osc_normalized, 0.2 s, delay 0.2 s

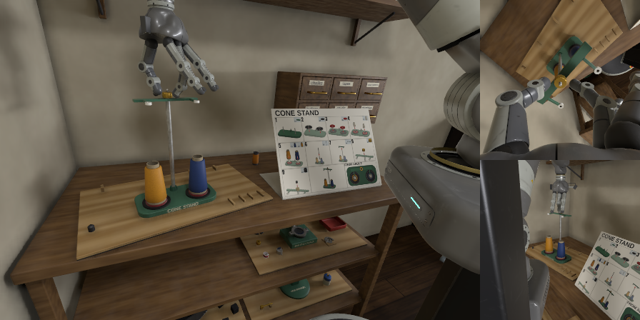R 704 -101 1108, 0 0 -100, -100 8 0, 36, tips 0 -30 176, 30 123 158, 0 29 178, -30 120 161. Base. Camera 347 447 1170, 24 -89 -38, -96 -28 5

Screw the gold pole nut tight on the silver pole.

[-0.006, -0.001, 0.008, 0.000, 0.000, 0.385, 0.52, 0.000, 0.000, 0.000, 0.000, 0.000, 0.000, 0.000, 0.000, 0.000, 0.000, 0.000, 0.000, 0.000, 0.000, 0.000]
